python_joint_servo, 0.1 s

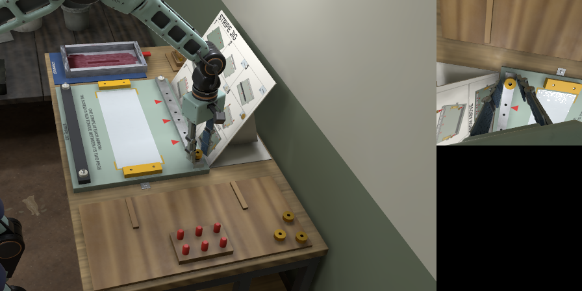R joints 11 56 11 78 -13 47 -111, 623 -44 62, 1 0 -100, -91 -42 -1, 39. Torso joints 428. Base. Camera 241 -1023 943, 32 71 -63, 94 -32 12
arm.servo_j([0.192, 0.975, 0.193, 1.368, -0.224, 0.812, -1.934])
arm.gripper.move(0.039)
torso.move(0.428)
base.move(0.000, 0.000, 0.000)

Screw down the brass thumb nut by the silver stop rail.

arm.servo_j([0.272, 0.994, 0.315, 1.362, -0.347, 0.837, -2.347])
